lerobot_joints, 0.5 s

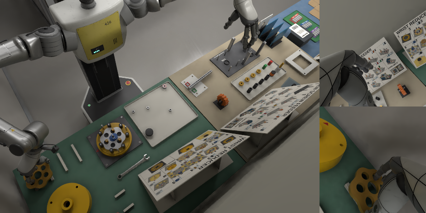R joints 104 100 -123 113 -119 71 -71, 477 -556 39, 0 -1 -100, 37 -93 1, 51, tips 11 5 134, 18 97 135, 7 47 73, -11 43 65. L joints 80 83 -34 110 88 -97 45, 592 379 405, 0 0 -100, -100 0 0, 104, tips 9 10 133, 25 -112 135, 7 -113 135, -11 -113 131. Torso joints 646. Base. Camera 915 -279 1025, -35 31 -88, 60 80 4
{"right_j1.pos": 103.9, "right_j2.pos": 99.6, "right_j3.pos": -122.8, "right_j4.pos": 112.6, "right_j5.pos": -119.5, "right_j6.pos": 71.1, "right_j7.pos": -71.4, "right_grip.pos": 50, "right_thumb_x.pos": 11.0, "right_thumb_y.pos": 4.6, "right_thumb_z.pos": 134.3, "right_index_x.pos": 18.2, "right_index_y.pos": 97.0, "right_index_z.pos": 135.3, "right_middle_x.pos": 6.6, "right_middle_y.pos": 47.4, "right_middle_z.pos": 73.4, "right_ring_x.pos": -10.6, "right_ring_y.pos": 43.3, "right_ring_z.pos": 65.2, "left_j1.pos": 79.7, "left_j2.pos": 83.2, "left_j3.pos": -33.8, "left_j4.pos": 109.7, "left_j5.pos": 87.7, "left_j6.pos": -97.5, "left_j7.pos": 45.5, "left_grip.pos": 100, "left_thumb_x.pos": 8.8, "left_thumb_y.pos": 9.9, "left_thumb_z.pos": 133.1, "left_index_x.pos": 24.9, "left_index_y.pos": -112.5, "left_index_z.pos": 134.8, "left_middle_x.pos": 6.5, "left_middle_y.pos": -112.6, "left_middle_z.pos": 135.3, "left_ring_x.pos": -11.3, "left_ring_y.pos": -113.2, "left_ring_z.pos": 131.3, "t1.pos": 646.1, "forward.pos": 0.0, "left.pos": 0.0, "turn_left.pos": 0.0}

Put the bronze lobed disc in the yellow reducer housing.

{"right_j1.pos": 109.9, "right_j2.pos": 101.9, "right_j3.pos": -116.5, "right_j4.pos": 116.4, "right_j5.pos": -114.6, "right_j6.pos": 80.0, "right_j7.pos": -77.6, "right_grip.pos": 35, "right_thumb_x.pos": 14.7, "right_thumb_y.pos": 52.2, "right_thumb_z.pos": 125.1, "right_index_x.pos": 21.1, "right_index_y.pos": 46.3, "right_index_z.pos": 123.3, "right_middle_x.pos": 6.6, "right_middle_y.pos": 48.0, "right_middle_z.pos": 68.5, "right_ring_x.pos": -10.6, "right_ring_y.pos": 44.8, "right_ring_z.pos": 61.2, "left_j1.pos": 79.6, "left_j2.pos": 83.2, "left_j3.pos": -33.8, "left_j4.pos": 109.7, "left_j5.pos": 87.7, "left_j6.pos": -97.4, "left_j7.pos": 45.4, "left_grip.pos": 100, "left_thumb_x.pos": 8.8, "left_thumb_y.pos": 9.9, "left_thumb_z.pos": 133.1, "left_index_x.pos": 24.9, "left_index_y.pos": -112.5, "left_index_z.pos": 134.8, "left_middle_x.pos": 6.5, "left_middle_y.pos": -112.6, "left_middle_z.pos": 135.3, "left_ring_x.pos": -11.3, "left_ring_y.pos": -113.2, "left_ring_z.pos": 131.3, "t1.pos": 646.5, "forward.pos": 0.0, "left.pos": -0.1, "turn_left.pos": 0.0}
